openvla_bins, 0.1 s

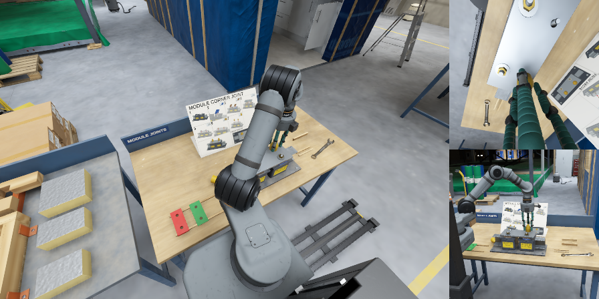R 245 -22 904, 0 66 76, -99 8 -7, 44. Base. Camera 1637, 0 -66 -76

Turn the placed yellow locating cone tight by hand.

128 128 128 129 101 96 106 128 128 128
